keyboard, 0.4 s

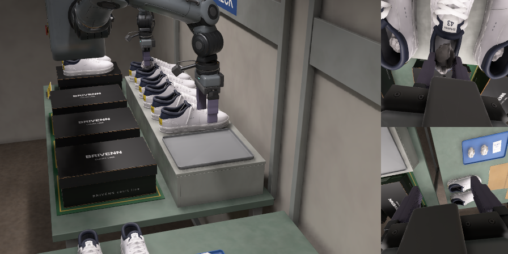R 47 569 1355, 0 100 0, 27 0 -96, 94. L -221 735 2389, 0 100 0, 22 0 -97, 34. Base. Camera 1004, 0 42 91, 100 0 0

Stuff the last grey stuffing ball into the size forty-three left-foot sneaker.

L> f26 z15
